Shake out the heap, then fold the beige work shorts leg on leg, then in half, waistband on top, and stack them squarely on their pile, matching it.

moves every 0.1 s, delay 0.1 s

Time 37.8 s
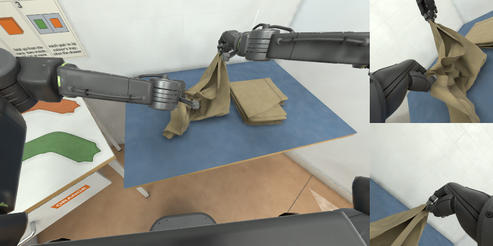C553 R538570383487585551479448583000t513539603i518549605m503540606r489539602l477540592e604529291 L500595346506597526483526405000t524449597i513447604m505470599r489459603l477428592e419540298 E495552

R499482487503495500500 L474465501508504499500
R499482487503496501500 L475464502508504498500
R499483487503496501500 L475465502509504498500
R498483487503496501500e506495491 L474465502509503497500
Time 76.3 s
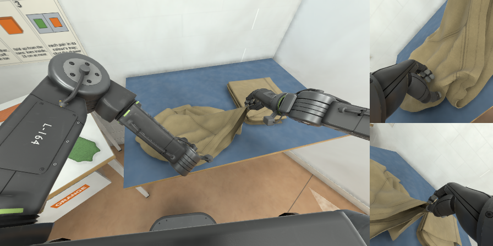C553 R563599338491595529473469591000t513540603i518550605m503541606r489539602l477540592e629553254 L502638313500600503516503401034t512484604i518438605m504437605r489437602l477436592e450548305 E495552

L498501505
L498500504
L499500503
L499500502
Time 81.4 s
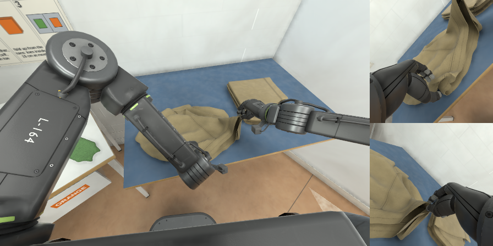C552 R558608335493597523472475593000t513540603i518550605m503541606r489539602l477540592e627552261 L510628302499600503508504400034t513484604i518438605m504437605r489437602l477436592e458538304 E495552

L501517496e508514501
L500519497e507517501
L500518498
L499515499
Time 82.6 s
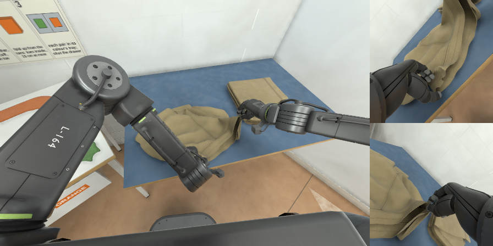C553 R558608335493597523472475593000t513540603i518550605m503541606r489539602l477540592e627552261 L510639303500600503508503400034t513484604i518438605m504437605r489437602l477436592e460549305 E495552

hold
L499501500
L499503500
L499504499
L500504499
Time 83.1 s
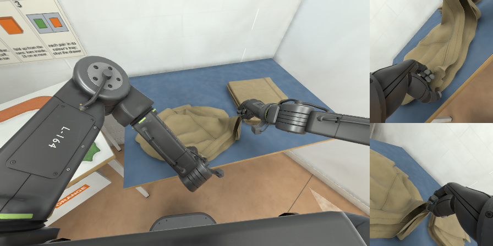C552 R558608335493597523472475593000t513540603i518550605m503541606r489539602l477540592e627552261 L510639304500600503508503400034t513484604i518438605m504437605r489437602l477436592e460549305 E495552

L500503499
L500504499
L499504499
L499504499
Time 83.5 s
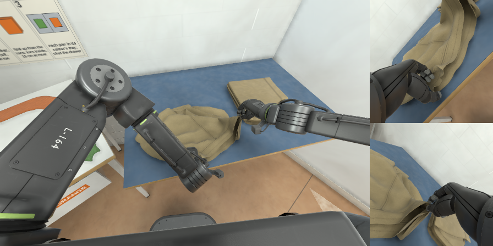C552 R558608335493597523472475593000t513540603i518550605m503541606r489539602l477540592e627552261 L510641304499600504508504400034t513484604i517438605m504437605r489437602l477436592e460550305 E495552

L499499499
hold
hold
Lm499500500
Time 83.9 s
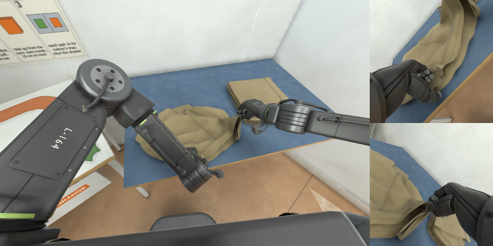C552 R558609336493597523472475593000t513540603i518550605m503541606r489539602l477540592e627552261 L510641304499600504508504400034t513484604i517438605m504437605r489437602l477436592e460550305 E495552

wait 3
L499501499
Li501499500
hold
L500501499
Lm501500500
hold
L499501499
hold
Lm500499501
Lt500497500i499503500m500502500r500504500l500503500
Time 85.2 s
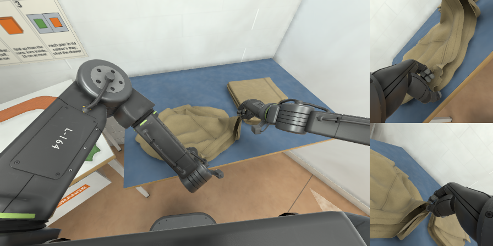C552 R558608336493597523472475593000t513540603i518550605m503541606r489539602l477540592e627552261 L510641304499600504508504400034t513484604i518437605m504438605r489437602l477436592e460551305 E495552

Lt500496500i499505500m500504500r500506500l500505500
Lm500505500
Lt499496500i500505500m500504500r500506500l500505500
Li500505500m500504500r500506500l500505500
Lt499496500i500505500m500505500r500506500l500505500
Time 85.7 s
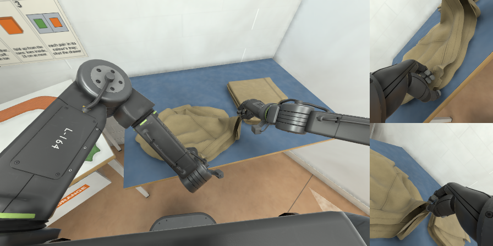C552 R558608336493597523472475593000t513540603i518550605m503541606r489539602l477540592e627552261 L510641304500600504508504400027t513481604i517441605m504441605r489443602l477440592e460551305 E495552

L499502499t500496500i500506500r500506500l500505500
Lt500495500i500506500m500505500r500506500l500505500
Lt500495500i500506500m500505500r500506500l500505500
L499501498t500495500i500507499m500505500r500506500l500505500
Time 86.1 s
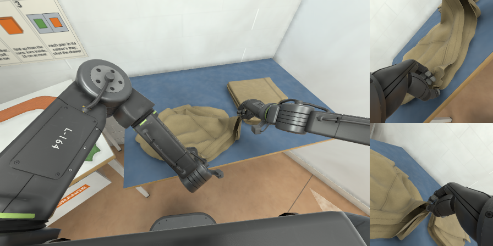C552 R558608336493597523472475593000t513540603i518550605m503541606r489539602l477540592e627552261 L510641304500600504508504400018t513477605i517446606m504446605r489451603l477447592e460551305 E495552

Lt500495500i500507499m500505500r501506499l500505500
Lt500494500i500507500m500505500r501506499l500505500
Lt500494500m500505500r500505500l500505500
Lt499493499i500507499m500505500l500506500
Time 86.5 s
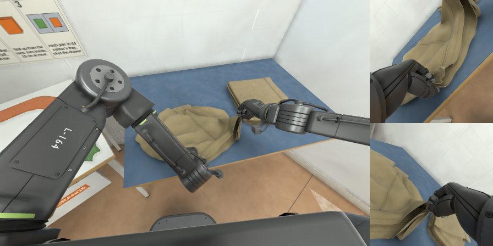C552 R558608336493597523472475593000t513540603i518550605m503541606r489539602l477540592e627552261 L510641304500600504508504400008t513472605i517453606m504451605r490459602l477454592e460550305 E495552

Lt499492499i500508498m500506500l500505500
Li500504498m500506499
Lt500495499m500502499
Lt502476491i499513495m500507497
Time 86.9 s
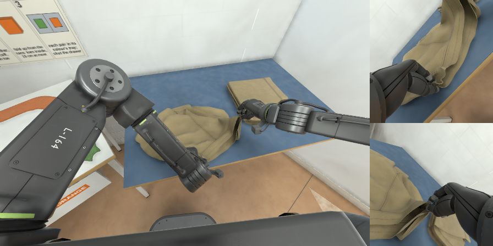C552 R558608336493597523472475593000t513540603i518550605m503541606r489539602l477540592e627552261 L510640304500600504508504400003t513471606i518456606m504455606r489462602l477459592e460550305 E495552

Lt505460478i498521489m501511494
Lt507452467i495526484m501514492
Li494526485
hold
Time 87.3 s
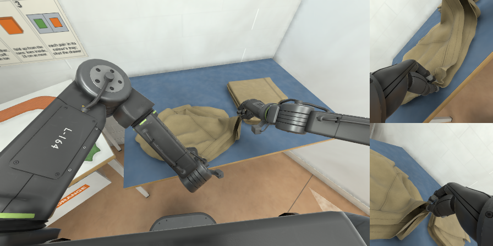C552 R558608336493597523472475593000t513540603i518550605m503541606r489539602l477540592e627552261 L510641304500600504508504400000t514469606i519457606m505458605r489462602l477460592e460550305 E495552

Li496528484
Li496528484
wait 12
L499501499
R499498499 L499499499
L499498499
R499497499501500500500 L499496499
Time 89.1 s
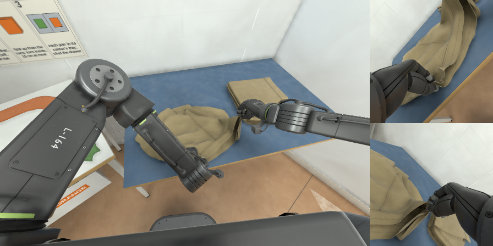C552 R558608336493597523472475593000t513540603i518550605m503541606r489539602l477540592e627552261 L510640304500600503508504400000t513468605i518456606m504457605r489462602l477460592e460550305 E495552

R499497499 L498494499
R499496499 L498492500501500500500e499491500
R498496500501500500500 L498490500e502488499
R498495500 L498488500501499500500
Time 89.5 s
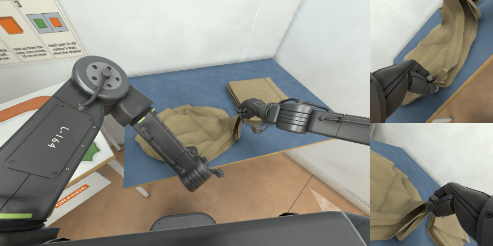C552 R558607336493597524472475593000t513540603i518550605m503541606r489539602l477540592e627552261 L510638304500600504508504400000t513468605i518456606m504457605r489462602l477460592e459549305 E495552

R498494501502500500500 L497486500
R498493501 L496484501501499500500e497484499
R498491501502500501500 L495481502502500500500e497480498
R497489502503499501500 L494478503503501500500e496478497
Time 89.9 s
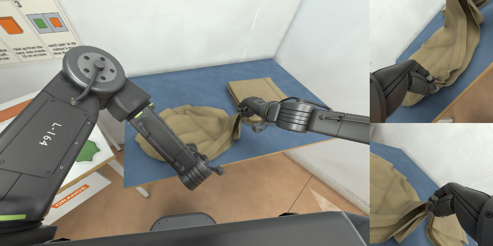C553 R558606336492596526472473592000t513540603i518550605m503541606r489539602l477540592e627552261 L509634304500600505508505400000t513468605i518456606m504457605r489462602l477460592e459544304 E495552

R497487503504499501500 L492476504504501500500e495476496
R496485504504499501500 L489473506506502500500e492474495
R495483506505500502500 L486471509506502500500e487473494
R494481508505500502500 L484468512507502500500
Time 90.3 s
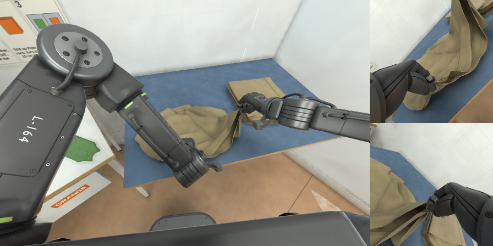C552 R557602338491595529472469591000t513540603i518550605m503541606r489539602l477540592e627551260 L507626306500600509507509401000t513468605i518456606m504457605r489462602l477460592e457536303 E495552

R494478509505499502500 L482467515507502500500e479468491
R494477511505499501500 L480466517507503500500e478465488
R493476512505499501500 L478466518506503501500e475466486
R492475513505499501500e497496509 L477465519506502501500e471469484
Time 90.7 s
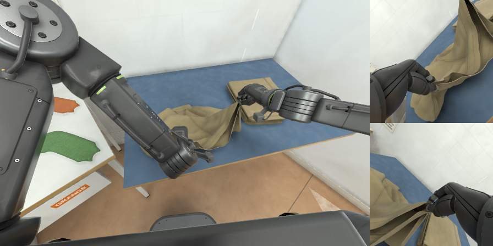C553 R555595341489593534472464589000t513540603i518550605m503541606r489539602l477540592e627550261 L501615312501598517504517402000t513468605i518456606m504457605r489462602l477460592e450525300 E495552

R492473513505499502500 L476465521507502500500e466472483
R492473514505500502500 L475464522507502500500e466474480
R492472514506500502500 L475464523507502500500e465475478
R491471514506500502500 L475464522507502501500e465478477
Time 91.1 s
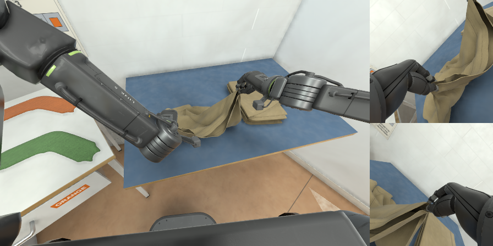C553 R552585347487591540472458586000t513540603i518550605m503541606r489539602l477540592e626548264 L492601320501597526501526403000t513468605i518456606m504457605r489462602l477460592e439514294 E495552

R492471515505499502500 L475463522507502501500e466480476
R492471515505499501500 L475463522507502501500e467483475
R492471515505499501500 L477463522507502500500e469485475
R492471514506500501500 L478464521507502500500e466493477
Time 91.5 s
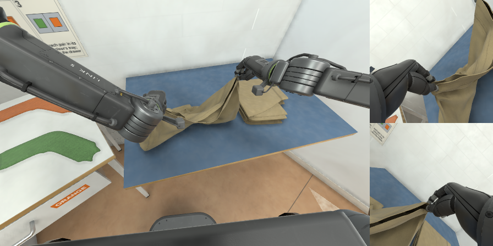C553 R550575353485588545472452583000t513540603i518550605m503541606r489539602l477540592e624545268 L484588329501594533498533406000t513468605i518456606m504457605r489462602l477460592e427507286 E495552

R492471514506500502500 L480464519508502500500e462504482
R492472513506500502500 L481465518508502500500e461512485
R492472513506499502500 L482465517509501500500e468509486
R492472513506499502500 L482465517509500500500e477503485
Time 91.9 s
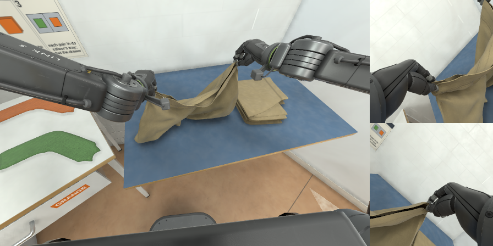C553 R548566358483585550473447580000t513540603i518550605m503541606r489539602l477540592e622541272 L478577336502591540496540409000t513468605i518456606m504457605r489462602l477460592e414506278 E495552

R493472513507499502500 L484465516509499500500e481501486
R494472512507500502500 L485465515509499500500e480507488
R494471512507500503500 L485464515509499500500
R493471513507500503500 L484465516510499500500
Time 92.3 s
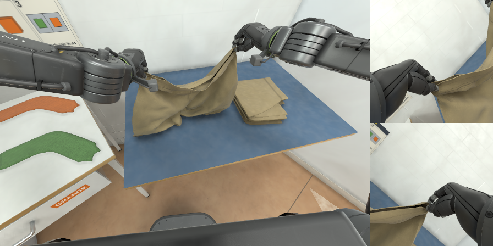C553 R545556364480580557473440575000t513540603i518550605m503541606r489539602l477540592e620539275 L472563343502586551496551414000t513468605i518456606m504458605r489462602l477460592e406508273 E495552

R492471513507499502500 L484464516510499500500
R492470513507499502500 L485465515510499500500
R493470513507499502500 L485464515509499499500e493498490
R493470513506500503500 L486464515509499499500e494497491
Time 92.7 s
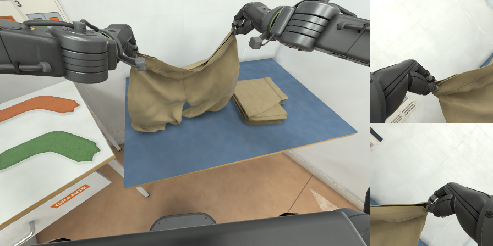C553 R542545369478575563475434570000t513540603i518550605m503541606r489539602l477540592e618536278 L467551349501580560497560420000t513468605i518456606m504458605r489462602l477460592e401509269 E495552

R493469513506500503500 L486464515509499500500e496497492
R493469514507500502500 L486464515510499500500e496499493
R493469513507499502500 L487465514510499500500e497499495
R493470513507499502500 L488466514509499500500e498499496
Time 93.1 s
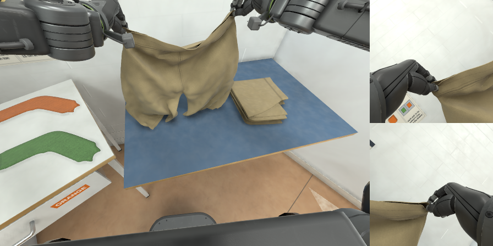C553 R540535375475569568476428565000t513540603i518550605m503541606r489539602l477540592e614533281 L462539355501573568498568427000t513468605i518456606m504458605r489462602l477460592e400508266 E495552

R493471512506499502500 L489468512508499500500e499499497
R494473511506500502500 L490470511508499500500e499500498
R494475510505500502500 L490473510507499500500e499500499
R495478509505500502500 L491475509507499500500e500499500
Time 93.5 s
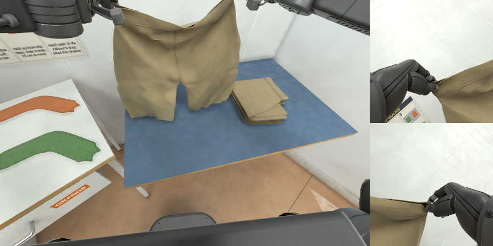C553 R538525380473564572477423560000t513540603i518550605m503541606r489539602l477540592e611530284 L458527361501566575499575434000t513468605i518456606m504458605r489462602l477460592e399507264 E495552

R496480508505500502500 L493478508506499500500
R497482507 L494480507506500499500
R497484505503500501500 L495482506505500500500
R497486504503500501500 L495485505504500500500
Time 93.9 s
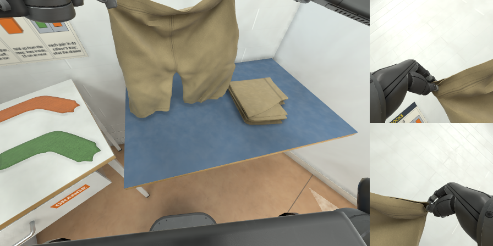C553 R536519383472560575479420556000t513540603i518550605m503541606r489539602l477540592e608528286 L456520364500561579500579439000t513468605i518456606m504458605r489462602l477460592e399507264 E495552

R497488503503500501500 L496488503503499500500
R498490502 L497490502503500500500
R498492502502500500500 L498491501
R499494501 L498493501502500500500
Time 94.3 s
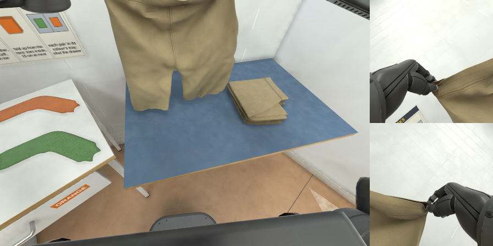C553 R536515385471558576479419554000t513540603i518550605m503541606r489539602l477540592e606527288 L455516366500559581500581441000t513468605i518456606m504458605r489462602l477460592e399507264 E495552

R499496500
hold
hold
hold
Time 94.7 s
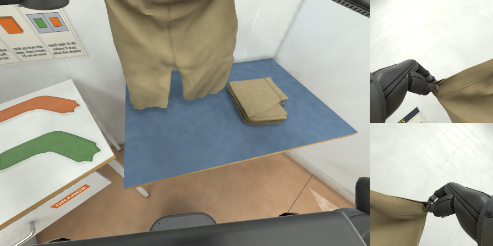C553 R535514385471558577479418554000t513540603i518550605m503541606r489539602l477540592e605527288 L454515366500557582500582443000t513468605i518456606m504458605r489462602l477460592e399507264 E495552

hold
hold
L500498498
hold
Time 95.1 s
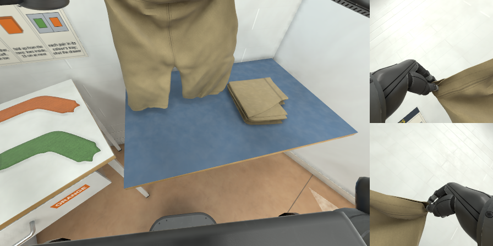C553 R535514385471557577479418554000t513540603i518550605m503541606r489539602l477540592e605527288 L454515367500557582500582443000t513468605i518456606m504458605r489462602l477460592e399507264 E495552

hold
hold
hold
hold
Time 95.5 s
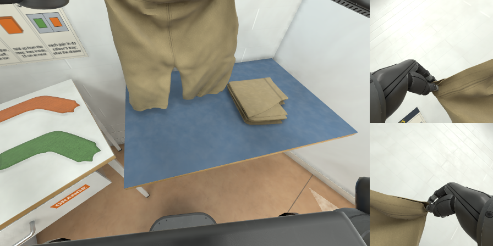C553 R535514385471557577479418554000t513540603i518550605m503541606r489539602l477540592e605527288 L454515366500557582500582443000t513468605i518456606m504458605r489462602l477460592e399507264 E495552

hold
hold
hold
hold
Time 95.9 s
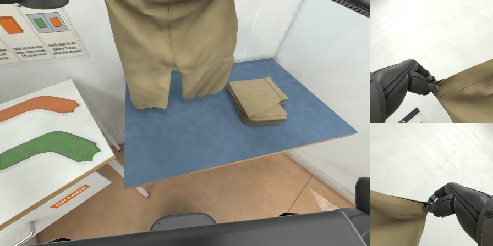C553 R535514385471557577479418554000t513540603i518550605m503541606r489539602l477540592e605527288 L454515366500557582500582443000t513468605i518456606m504458605r489462602l477460592e399507264 E495552

hold
hold
hold
hold
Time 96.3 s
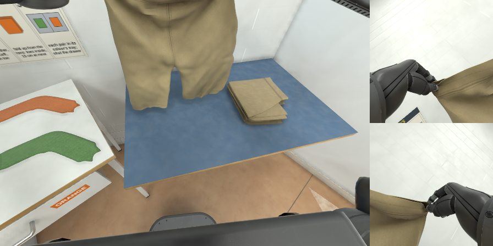C553 R535514385471557577479418554000t513540603i518550605m503541606r489539602l477540592e605527288 L454515366500557582500582443000t513468605i518456606m504458605r489462602l477460592e399507264 E495552

hold
hold
hold
hold
hold
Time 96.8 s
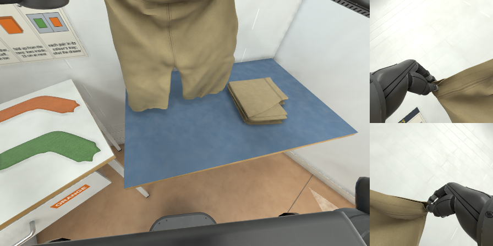C553 R535514385471557577479418554000t513540603i518550605m503541606r489539602l477540592e605527288 L454515366500557582500582443000t513468605i518456606m504458605r489462602l477460592e399507264 E495552

hold
hold
hold
hold
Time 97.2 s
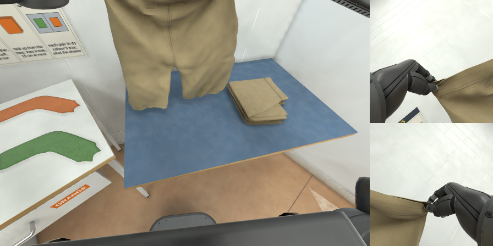C553 R535514385471557577479418554000t513540603i518550605m503541606r489539602l477540592e605527288 L454515366500557582500582443000t513468605i518456606m504458605r489462602l477460592e399507264 E495552

hold
hold
hold
hold
hold
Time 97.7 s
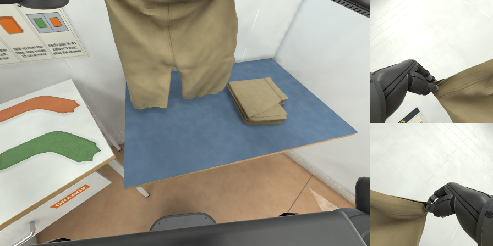C553 R535514385471557577479418554000t513540603i518550605m503541606r489539602l477540592e605527288 L454515366500557582500582443000t513468605i518456606m504458605r489462602l477460592e399507264 E495552

hold
hold
hold
hold
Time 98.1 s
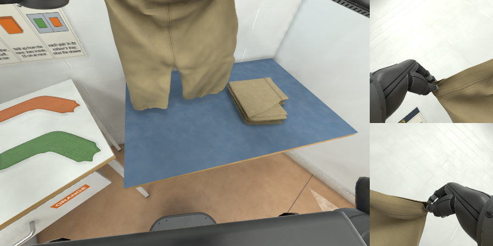C553 R535514385471557577479418554000t513540603i518550605m503541606r489539602l477540592e605527288 L454515366500557582500582443000t513468605i518456606m504458605r489462602l477460592e399507264 E495552

hold
hold
hold
hold
hold
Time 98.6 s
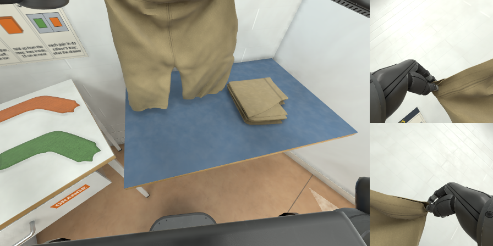C553 R535514385471557577479418554000t513540603i518550605m503541606r489539602l477540592e605527288 L454515366500557582500582443000t513468605i518456606m504458605r489462602l477460592e399507264 E495552

hold
hold
hold
hold
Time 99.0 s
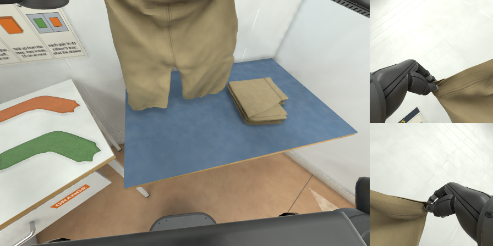C553 R535514385471557577479418554000t513540603i518550605m503541606r489539602l477540592e605527288 L454515366500557582500582443000t513468605i518455606m504458605r489462602l477460592e399507264 E495552

hold
hold
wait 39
R503488499 L501488498
R506477500501499501500e496485496 L501475498e508488495
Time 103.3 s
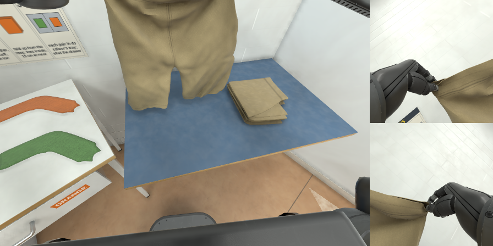C553 R535514385471557577479418554000t513540603i518550605m503541606r489539602l477540592e605527288 L454515366500557582500582443000t513468605i518455606m504458605r489462602l477460592e399507264 E495552

R508462502e491476495 L500460500
R507449505500500501500e483469496 L499448502e513486498
R503432512 L496432510
R499423518 L494424517
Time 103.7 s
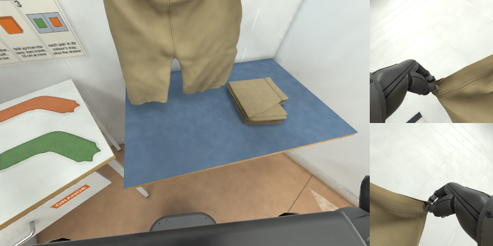C553 R537503387470557576480418553000t513540603i518550605m503541606r489539602l477540592e603520287 L455503367500557582500582443000t513468605i518455606m504458605r489462602l477460592e402503262 E495552

R498440514 L495441514
R499473504 L498474504
R505527485 L504527484e486508495
R509573466 L508572466e467522491
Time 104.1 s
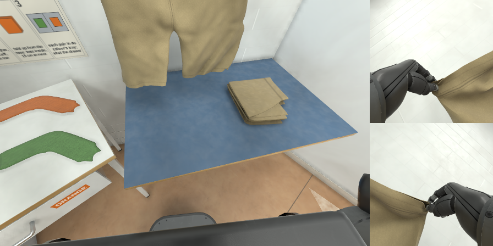C553 R537484392470558576480418554000t513540603i518550605m503541606r489539602l477540592e592510289 L453484372500558582500582442000t513468605i518455606m504458605r489462602l477460592e410498264 E495552

R509580461501500500500 L510579462e467525492
R505552472 L507552473
R499503497 L500503497
R493453522 L493454523499500500500
